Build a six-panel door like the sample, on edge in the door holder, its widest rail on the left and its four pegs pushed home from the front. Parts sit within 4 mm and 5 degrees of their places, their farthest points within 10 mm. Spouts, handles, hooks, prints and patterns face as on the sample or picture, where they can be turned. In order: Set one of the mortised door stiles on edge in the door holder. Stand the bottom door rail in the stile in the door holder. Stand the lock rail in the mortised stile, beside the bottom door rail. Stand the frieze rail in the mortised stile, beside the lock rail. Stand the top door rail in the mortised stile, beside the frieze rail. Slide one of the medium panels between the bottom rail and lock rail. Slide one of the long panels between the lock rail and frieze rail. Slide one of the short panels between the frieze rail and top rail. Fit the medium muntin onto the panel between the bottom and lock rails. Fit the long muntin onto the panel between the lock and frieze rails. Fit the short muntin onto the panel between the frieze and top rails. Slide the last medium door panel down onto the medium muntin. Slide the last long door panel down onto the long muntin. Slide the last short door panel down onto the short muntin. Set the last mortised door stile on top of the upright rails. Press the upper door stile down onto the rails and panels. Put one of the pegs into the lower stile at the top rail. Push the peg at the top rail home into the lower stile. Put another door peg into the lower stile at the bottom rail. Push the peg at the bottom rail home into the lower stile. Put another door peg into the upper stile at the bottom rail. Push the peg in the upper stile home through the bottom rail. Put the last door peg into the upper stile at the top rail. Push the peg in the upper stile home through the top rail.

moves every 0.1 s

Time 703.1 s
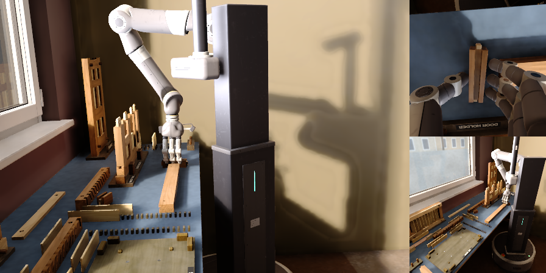C512 R463616708499600497490497401032t500472675i530527678m500527678r470527678e420460689

Rt500499500r500501500
R501501500m500501500
Rt500499500
hold
Rt500504500i500497500m500496500r500496500
Rt500512500i500489500m500489500r500489500
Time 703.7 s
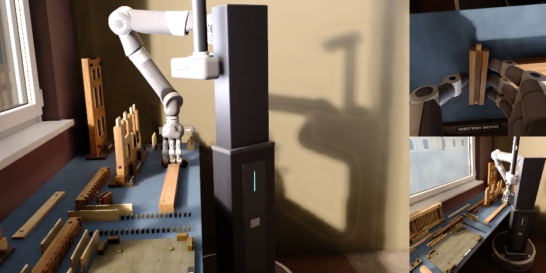C512 R463617708499600497490497401033t500471676i530526678m500527678r470527678e420461689

Rm500488500r500489500
R500500500t500501500i500501500m500501500r500501500
Rt500506496i500499498m500499498r500500498
Rt500513494i500496497m500495497r500496497
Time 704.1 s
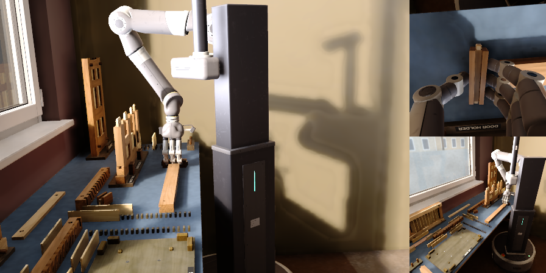C512 R463617707499600497490497401027t500474676i530524678m500524678r470524678e420461689

Rt500517493i500492497m500491497r500492497
Rt500515494
Rt500515495i500491498m500490497r500491498
hold
hold
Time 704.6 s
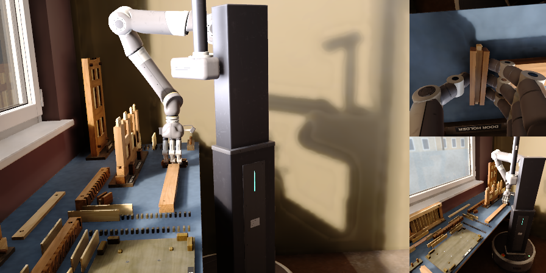C512 R463617708499600497490497401025t500475675i530523678m500523678r470524678e420461689

R500491500
R500481501500501500500
R500470506501502500500
R499463514503505499500e510459498
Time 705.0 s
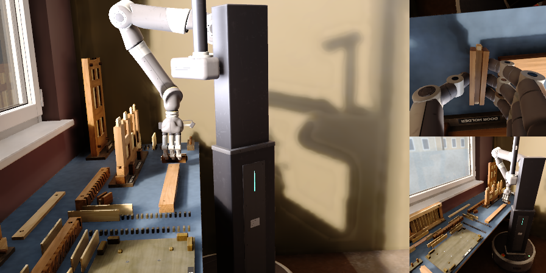C512 R463609709499600498488498401025t500475675i530523678m500523678r470523678e422453690

R498465526507509499500e510461495
R497471536510512500500e510470497
R497475540511514500500e509475498
R497476540512515499500e509477496
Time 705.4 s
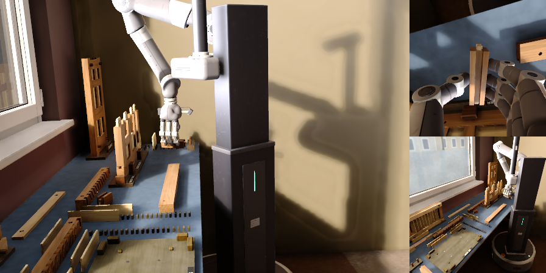C512 R461595723500599511471511405025t500475675i530523678m500523678r470523678e426438689

R497475537512515499500e509478494
R497474534511515500500e509479493
R498475531510516500500e510480494
R499475528509516500500e511480495
